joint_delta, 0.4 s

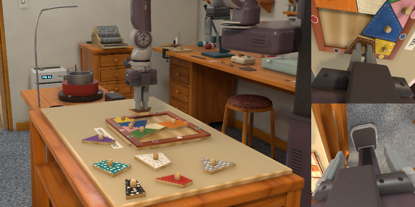R joints -29 14 24 112 0 31 29, 350 -26 1103, 0 0 -100, 0 -100 0, 94. L joints 54 49 21 110 12 0 97, 245 447 915, 0 0 -100, 28 96 0, 13. Torso joints 861. Base. Camera -832 1272 1281, 75 -61 -26, -63 -77 0

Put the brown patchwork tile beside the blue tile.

R501526456527501491499500 L491533493478516497518487
